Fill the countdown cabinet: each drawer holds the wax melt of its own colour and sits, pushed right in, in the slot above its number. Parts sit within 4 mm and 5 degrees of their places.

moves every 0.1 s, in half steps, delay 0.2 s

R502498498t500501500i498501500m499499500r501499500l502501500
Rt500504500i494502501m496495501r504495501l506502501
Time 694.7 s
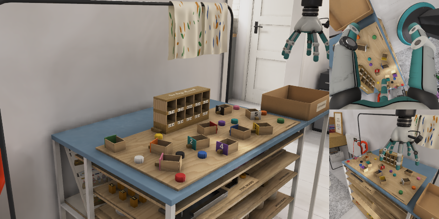C518 R639547574500600500445500416158t500410647i585472647m553573647r447573647l415472647e663440486

Rt500527507i482506505m489485505r511485505l518506505
Rt500530507i482506505m489485505r511485505l518506505
Rt500529505i482506504m489484504r511484504l518506504
Rt500517501i482506502m489485502r511484502l518506502
Rt500510499i482506501m491488501r511484501l514505501
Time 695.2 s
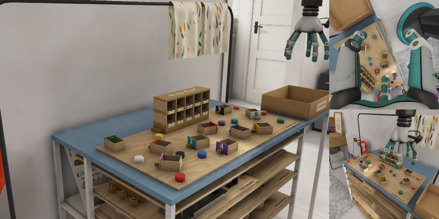C518 R639547574500600500445500416123t500437653i568478651m543559651r457559651l432478651e663440486

Rt500507498i482506500m493491500r511485500l511503500
Rt500508497i486504499m495494499r511485499l507502499
Rt500511496i490503498m497495498r511485497l505502498
Rt500511495i494502498m497496498r511485496l505502498
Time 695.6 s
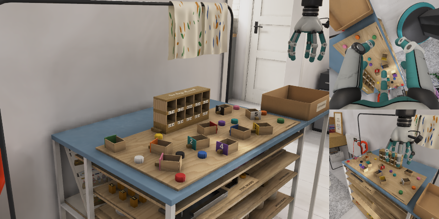C518 R639547574500600500445500416089t500451653i550484653m533545653r469542653l447483653e663440486

Rt500508496i495502497m497496498r511485495l505502498
Ri495502497m497495498r510486494l505502498
Ri495502497m497495497r510486493l505502497
Ri496501498m497495498r510487492l505501498
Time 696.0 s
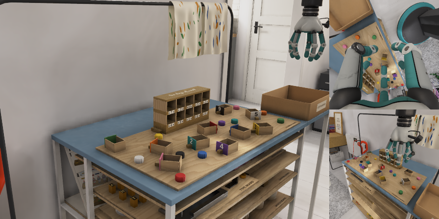C518 R639547574500600500445500416060t500464647i539487650m528539650r482524649l454485650e663440486

Rm498497498r509487491l504501498
Rr509488490
Rm499499499r508489489
Rr508489488
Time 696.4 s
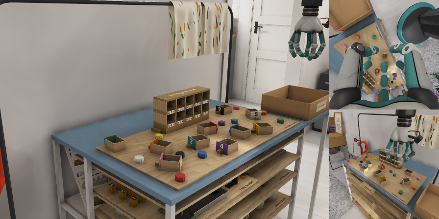C518 R639547574500600500445500416041t500466647i534489647m525534647r495507640l460487647e663440486

Rr507490488
Rr507491487
Rr506492487 B501501500
Rr506492486 B508504500
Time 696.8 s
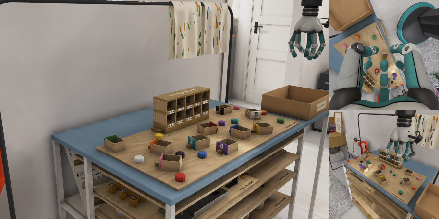C518 R639547574500600500445500416040t500466646i533489647m524533647r505492624l461487647e663440486

R500498498r505493486 B521510500
Rr503496489 B532515500
Rr501498491 B539519499
Rr500500493 B539519499
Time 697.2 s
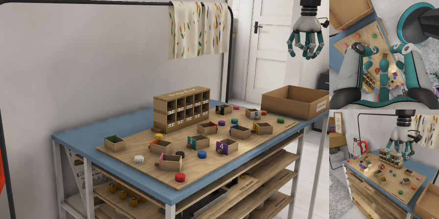C518 R636546574500600500445500416047t500466646i533489647m524533647r512484609l461487647e658440486

Rr500500494 B534516500
Rr500500494 B523511500
Rr500501494 B510505500
hold
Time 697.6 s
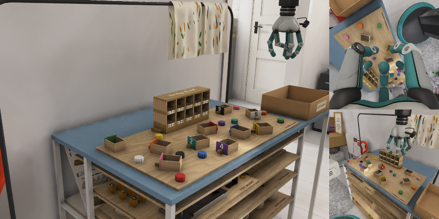C518 R615547577500600500445500416048t500466646i533489647m524533647r513482598l461487647e638440489

hold
hold
hold
hold
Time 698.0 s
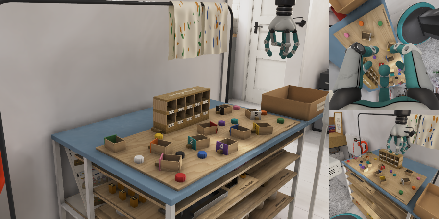C518 R615546577500600500445500416048t500466646i533489647m524533647r513483593l461487647e638440489

hold
hold
R502500498
R502508498e500510500
R500522498e500524500
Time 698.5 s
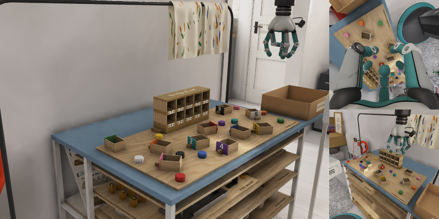C518 R614547577500600500445500416048t500466646i533489647m524533647r513483593l461487647e638440489

R500530500e500534500
R500526500e500528500
Re500514500
hold
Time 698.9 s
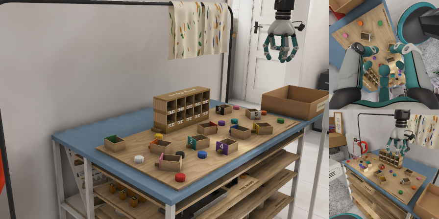C518 R614551577500600500445500416048t500466646i533489647m524533647r513483593l461487647e638444489

hold
R502500498
hold
R498500498
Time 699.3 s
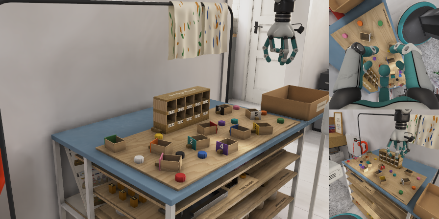C518 R614553577500600500445500416048t500466646i533489647m524533647r513483593l461487647e638446489

R480504499499508504500
R458510498497516508500
R430518499496526512500
R406524497498536516500
R387528497499542520500
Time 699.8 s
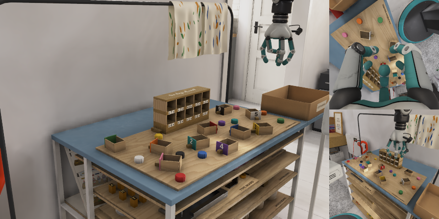C518 R610554577497600499440498420048t500466646i533489647m524533647r513483593l461487647e637446490

R379530498499546522500
R375532497501548522500
R376532495505548523500
R376532495507548525500
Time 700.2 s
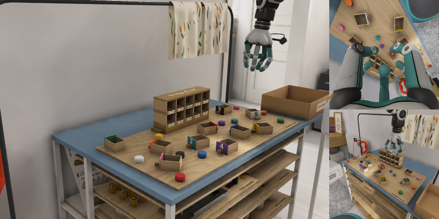C518 R582561577482598501418486445048t500466646i533489647m524533647r513483593l461487647e629449496

R374530495507548523500
R374532495509550521500
R378530494511548522500
R392526493511540520500
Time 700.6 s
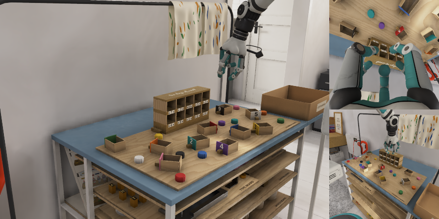C518 R554568576470594514406474477048t500466646i533489647m524533647r513483593l461487647e619453498

R408520496512534516500
R428516496511528512500
R448512497507520509500
R472504498505512507500
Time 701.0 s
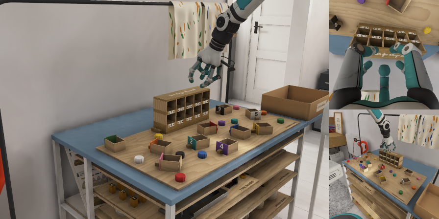C518 R534574576466589529407464500048t500466646i533489647m524533647r513483593l461487647e611456498

R490500499
hold
hold
hold
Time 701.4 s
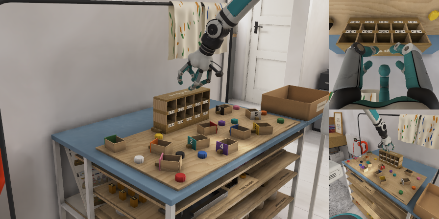C518 R526575575465587536409460508048t500466646i533489647m524533647r513483593l461487647e607458498

hold
R504498501
R506498501
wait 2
R499504480498500498500
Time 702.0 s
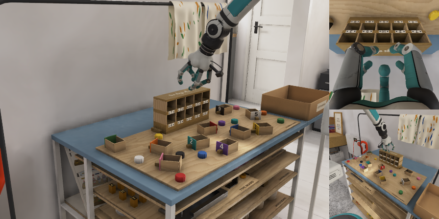C518 R526575575465587536409460508048t500466646i533489647m524533647r513483593l461487647e607458498

R496512455495500495500
R490518424493500493500
R487522403491500491500
R485528387489498490500
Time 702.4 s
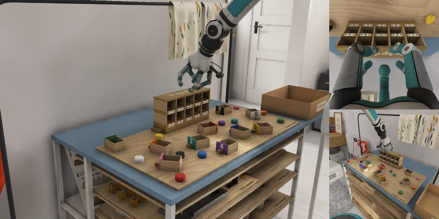C518 R526577571466588534408462508048t500466646i533489647m524533647r513483593l461487647e606458497

R484532379487498488500
R482532377487500488500
R482532377487500488500
R482532377487498488500
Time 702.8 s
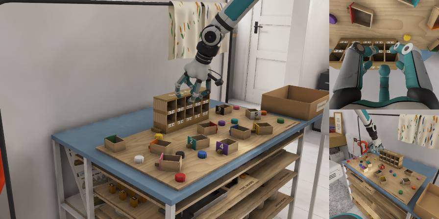C518 R523583547473592527405469510048t500466646i533489647m524533647r513483593l461487647e603456490

R484532377487498490500
R484532377487498490500
R484532377485498488500
R482532379485500488500
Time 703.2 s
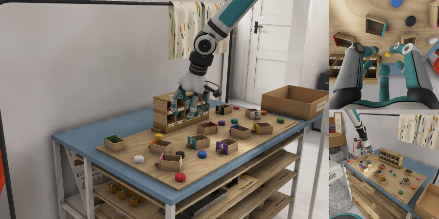C518 R518592516482597518403480512048t500466646i533489647m524533647r513483593l461487647e596458480

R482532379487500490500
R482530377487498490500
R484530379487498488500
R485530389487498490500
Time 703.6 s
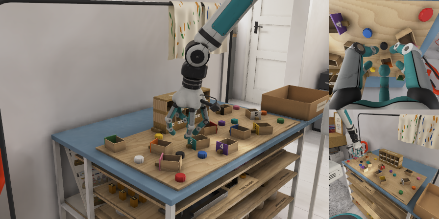C518 R515598492490599511402488513048t500466646i533489647m524533647r513483593l461487647e590461473

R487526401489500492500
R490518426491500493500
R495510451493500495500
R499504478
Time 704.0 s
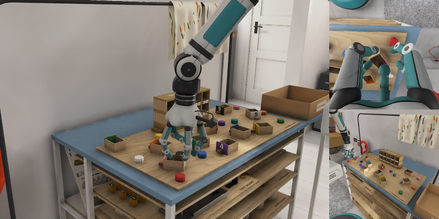C518 R512605467498600503401497513048t500466646i533489647m524533647r513483593l461487647e582467464

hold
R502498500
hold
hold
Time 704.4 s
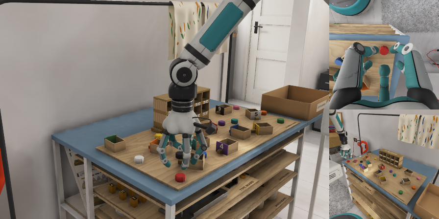C518 R511607461500600500401500513048t500466646i533489647m524533647r513483593l461487647e580469462

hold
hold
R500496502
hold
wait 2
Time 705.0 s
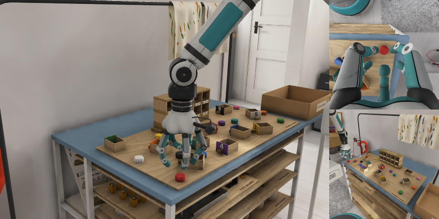C518 R511606461500600500401500513048t500466646i533489647m524533647r513483593l461487647e580469462

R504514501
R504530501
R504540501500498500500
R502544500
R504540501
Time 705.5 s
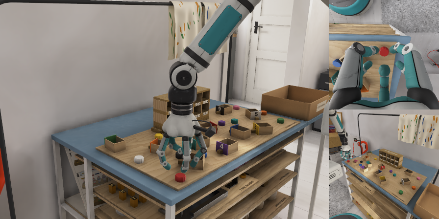C518 R511610461500600500401500513048t500466646i533489647m524533647r513483593l461487647e579471462

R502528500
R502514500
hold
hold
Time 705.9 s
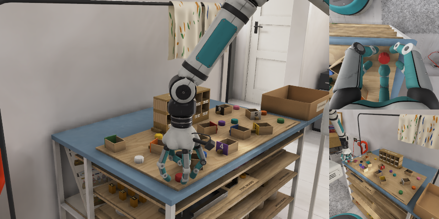C518 R511618461501600500401501512048t500466646i533489647m524533647r513483593l461487647e574476462

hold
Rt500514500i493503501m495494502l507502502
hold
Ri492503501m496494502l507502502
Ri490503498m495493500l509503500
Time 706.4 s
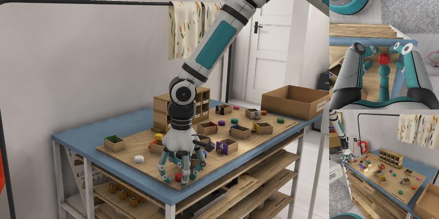C518 R511619461500600500401500512045t500469647i532489647m523532647r513483593l462488647e574476462

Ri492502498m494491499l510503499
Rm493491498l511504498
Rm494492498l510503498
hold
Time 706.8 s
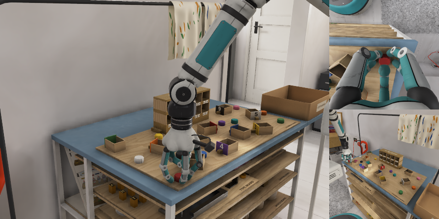C518 R511619461500600500401500512031t500480647i521493647m517523649r513483593l473491649e574476462

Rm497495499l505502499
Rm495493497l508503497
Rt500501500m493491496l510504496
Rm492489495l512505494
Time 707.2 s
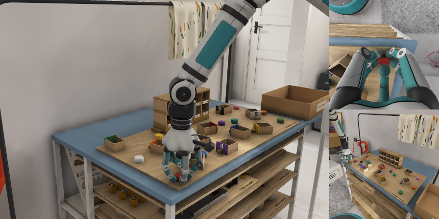C518 R511619461500600500401500512026t500479647i520493646m513517648r513483593l480493648e574476462

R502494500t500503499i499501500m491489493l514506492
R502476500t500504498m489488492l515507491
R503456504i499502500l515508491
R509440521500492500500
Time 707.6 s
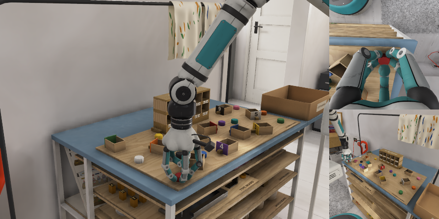C518 R511617461500600500401500512025t500480647i520493647m513516648r513483593l481493647e575475462

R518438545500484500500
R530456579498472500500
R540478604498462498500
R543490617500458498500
